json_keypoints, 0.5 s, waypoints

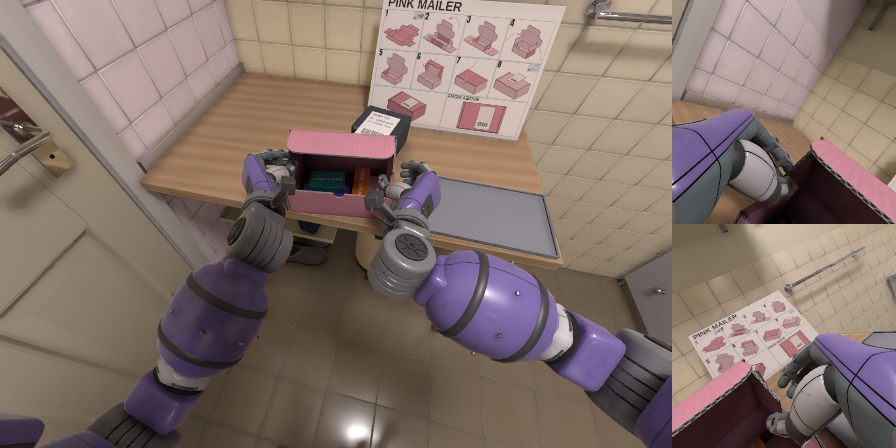R 564 -52 932, 82 42 -40, 51 -84 17, 31, tips 15 26 125, 21 74 125, 4 69 125, -12 68 122. L 578 151 931, 85 -38 -36, -45 -88 -15, 2, tips 16 -39 124, 22 -57 126, 4 -55 124, -12 -52 122. Base. Head 7 53. Camera 167 10 1286, 60 7 -79, 12 -99 0
{"right": {"points": [465.5, -101.7, 979.3, 550.7, -30.5, 927.3, 576.5, -73.0, 935.9], "thumb": [15.4, 25.7, 124.7], "index": [20.9, 73.7, 125.0], "middle": [4.1, 68.8, 125.5], "ring": [-12.0, 68.1, 121.6]}, "left": {"points": [475.5, 196.6, 975.2, 572.7, 141.7, 929.7, 582.6, 160.9, 933.1], "thumb": [16.0, -39.4, 124.2], "index": [21.8, -57.0, 125.6], "middle": [4.2, -55.4, 124.4], "ring": [-11.9, -52.0, 121.6]}, "base": [0.0, 0.0, 0.000], "head": [0.122, 0.918]}

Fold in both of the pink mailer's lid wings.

{"right": {"points": [470.9, -137.9, 1041.9, 528.0, -62.1, 959.6, 577.8, -112.5, 981.1], "thumb": [15.4, 12.3, 124.8], "index": [20.9, 81.6, 125.3], "middle": [4.1, 80.8, 125.6], "ring": [-12.0, 81.3, 121.8]}, "left": {"points": [476.7, 195.5, 973.6, 573.7, 141.2, 927.3, 582.9, 158.7, 930.4], "thumb": [14.4, -46.2, 122.0], "index": [21.1, -49.6, 123.1]}, "base": [-0.1, -0.1, 0.000]}
